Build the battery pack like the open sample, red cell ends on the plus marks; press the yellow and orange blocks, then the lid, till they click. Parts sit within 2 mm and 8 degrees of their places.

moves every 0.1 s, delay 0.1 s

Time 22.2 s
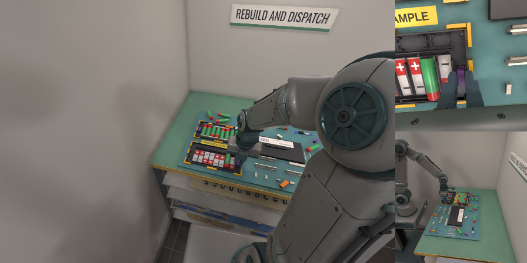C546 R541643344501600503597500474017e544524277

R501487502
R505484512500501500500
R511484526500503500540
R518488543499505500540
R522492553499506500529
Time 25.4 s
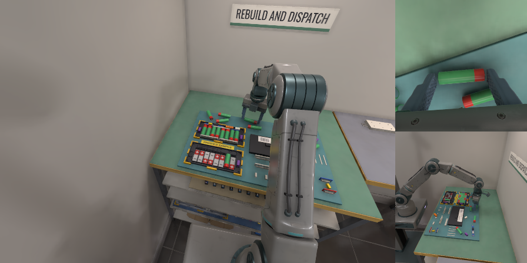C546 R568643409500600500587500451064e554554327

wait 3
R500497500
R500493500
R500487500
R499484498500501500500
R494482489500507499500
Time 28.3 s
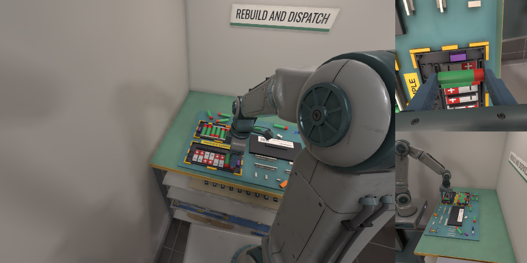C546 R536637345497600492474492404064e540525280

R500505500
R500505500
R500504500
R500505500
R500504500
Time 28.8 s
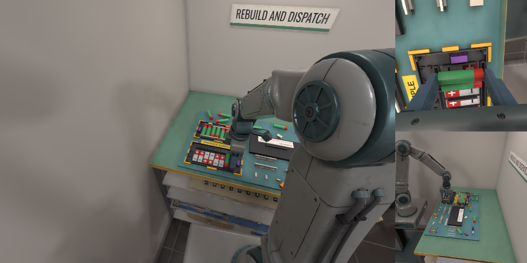C546 R536639345498600492474492404064e539526282

R500504500
R501502501
R501502501502500500500
R500502501506500499500
R499504500508500498500
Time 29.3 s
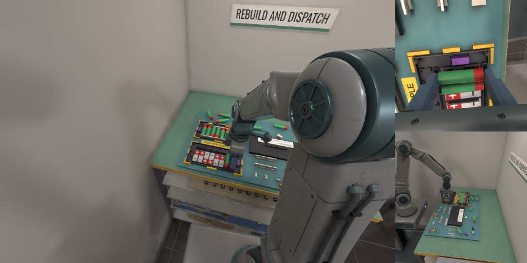C546 R536641346498600494474493404064e539525281

R499504499
R500505499502500499500
R500506499
R500506500
R500506500
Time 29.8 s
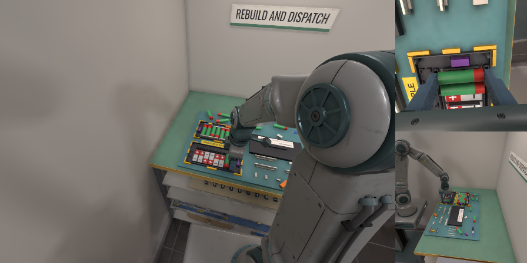C546 R536642346500600501474501403064e539525280

hold
hold
R500502500
R500500500500500500510
R500500500500500500508
hold
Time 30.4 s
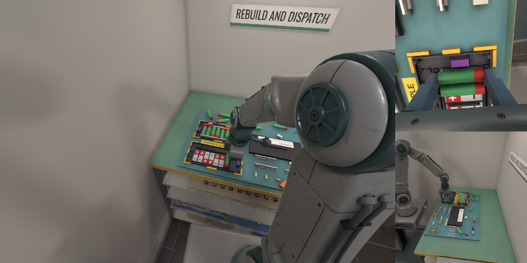C546 R536642345500600501474501403073e539525280

hold
R500499500
R500493500
R502487499
R513484496500500502500
R528485493501500505460
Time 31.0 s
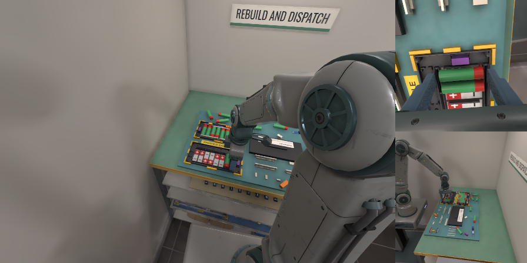C546 R536639345500600501474501403072e541524276

R545488490502500508460
R557491487503500510460
R563494486503500511481
R565496486503500512500
R565498486502500511500
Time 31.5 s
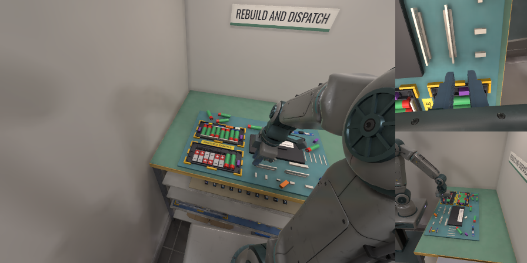C546 R562634340484599505474501403013e547523272

R565499486502500511500
R564500486503500511500
R565501486503500511500
R565503485503499510500
R563504486503499510500
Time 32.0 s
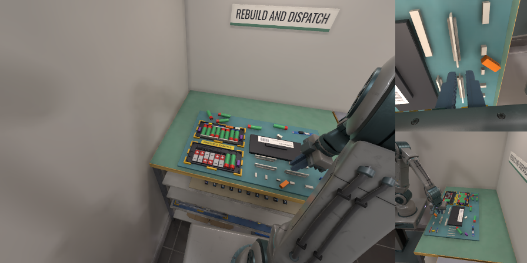C546 R595634333465593510473500404013e560528287

R555505487503500509500
R545506490502500508500
R530506493501500505500
R518506496501500503500
R507504498
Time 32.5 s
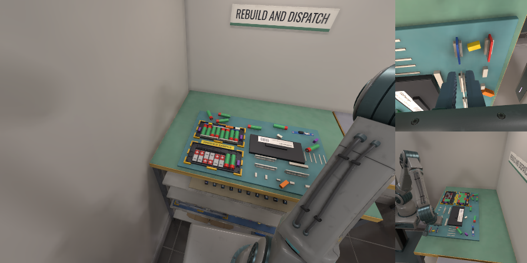C546 R617637327452587513474500403013e576537298

hold
R500500501
hold
hold
hold
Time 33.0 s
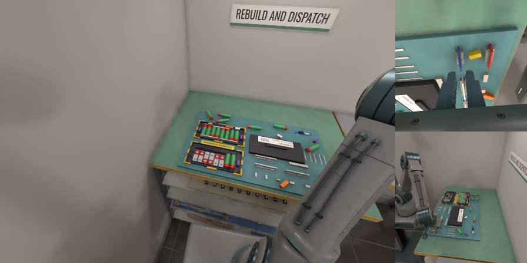C546 R619637327452587513474500403013e577538298

R500506500
R500511500
R500512500
R500508500
hold
hold
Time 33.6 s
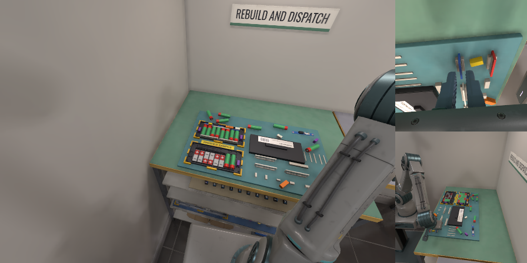C546 R619641327452587513474500403013e578539300

hold
R500500500500500500487
hold
hold
hold
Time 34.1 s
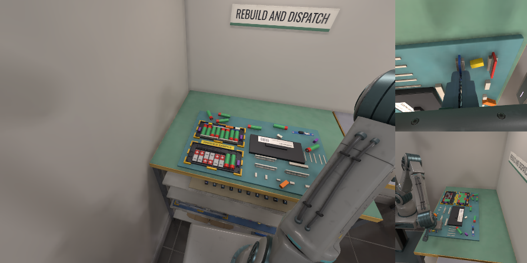C546 R619641327452587513474500403002e578539300

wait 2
R500497500
R500493500
R500488500
R498485500
R489483504
R476483508499500499500
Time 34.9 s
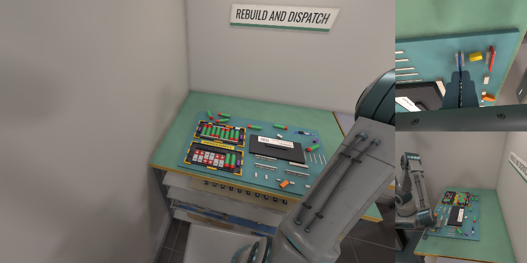C546 R617636328452587514474500404002e575537297

R461486513
R450489516499500498500
R444493519500500498500
R442495519500500497500
R442497519
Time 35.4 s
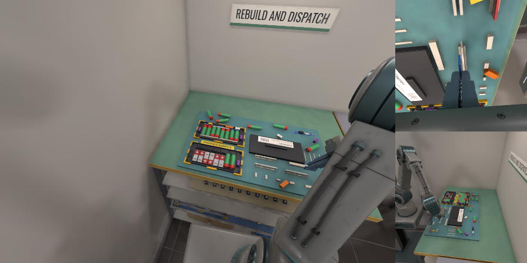C546 R596631335455588512474500404002e560529287

R442498519499500498500
R442500520499500498500
R442500519499500497500
R443501519500500498500
R443502519500500498500
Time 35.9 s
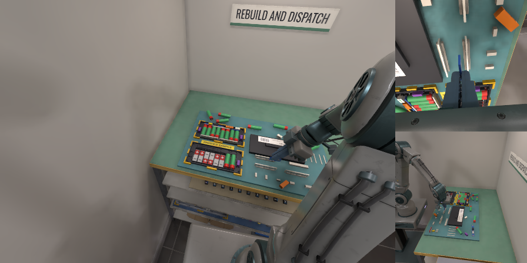C546 R566630344459591511474500404002e550525279

R443504519500500498500
R444504519500500498500
R451505516500500498500
R460507514
R473507509500500499500
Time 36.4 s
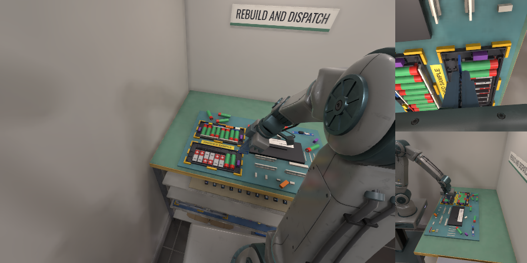C546 R538633354463592510474500403002e545525280

R484507505
R493504502
R498501501500500500500
hold
R501500500
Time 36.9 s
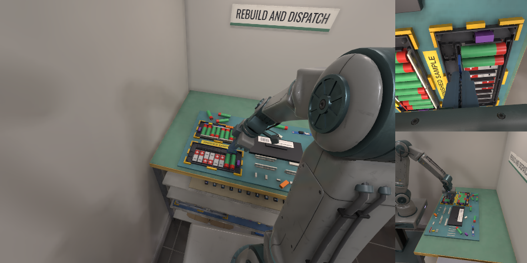C546 R533635355463592510474500403002e544525282

hold
R501501500
R500503500
R500505501499500499500
R500506501
R500505500
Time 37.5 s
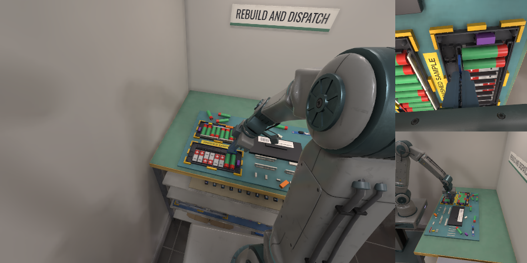C546 R533637356464593509474500403002e543526283

R500505499
R500504499
R500505500
hold
R499502501
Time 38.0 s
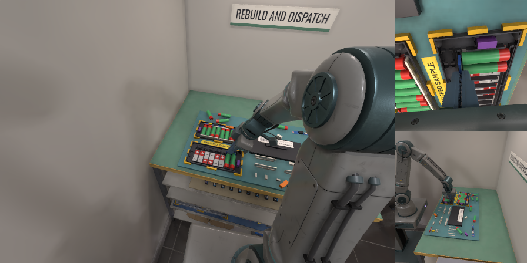C546 R533639355464593509474500404002e543526285

R499502500501500503500
R500502500502500507500
R501502499503500511500
R501502500503500510500
R501503500502500506500
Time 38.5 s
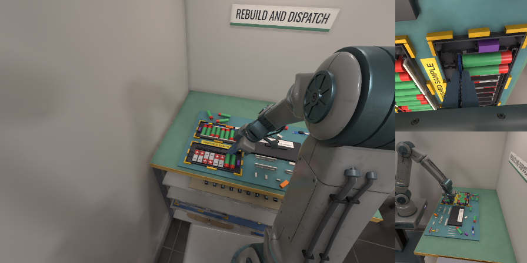C546 R533640356453588513474500403002e545527287

R501504500
hold
hold
R500501500
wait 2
R500501500499500500510
R500500500499500500508
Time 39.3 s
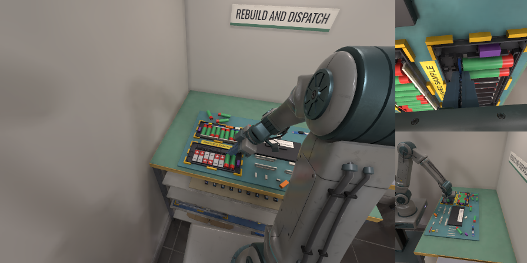C546 R534641356452587513474500403002e546527288

R500500500500500500500
R500499500
R500497500
R500491500
R505487502500498499500
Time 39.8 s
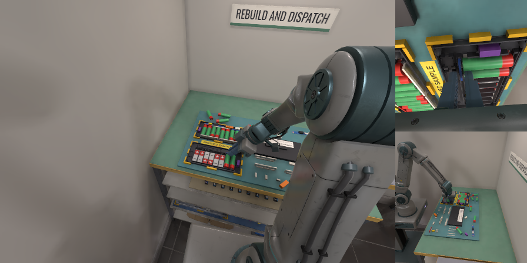C546 R534640355452587513474500403009e546527287

R516485506499493496500
R530488513498487493523
R544491519498480489500
R554495523499476487500e503513532
R558498524500474486500e504515534
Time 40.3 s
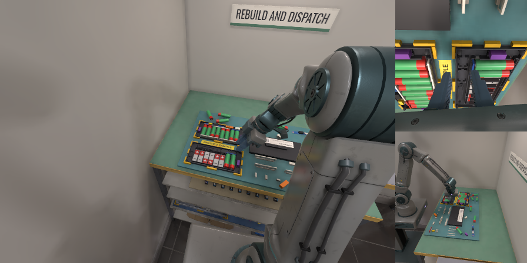C546 R547634361461592502495500400032e547530294

R558500524501474486500e506515532
R559501524503474486500e509515528
R558502525504474487500
R557504524505474487500
R554506523506475488500
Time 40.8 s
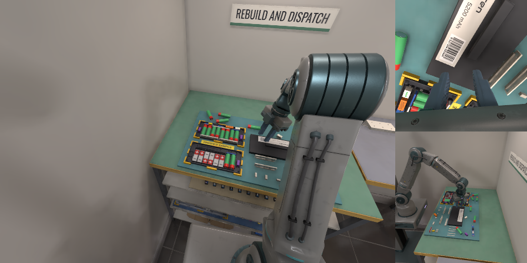C546 R577634374484599493539500408032e552537308

R548507520506478490500
R537508516506483493500
R523508510504489495500
R513506505503494497500
hold
